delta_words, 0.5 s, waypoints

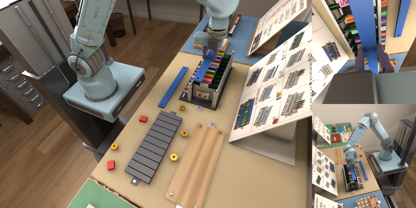R 173 422 574, 0 100 0, -88 0 48, 27. Base. Camera 567, -9 76 65, 99 11 0

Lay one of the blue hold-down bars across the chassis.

R right 65 down 13 near 27 ccw 1 close 27 B500500500
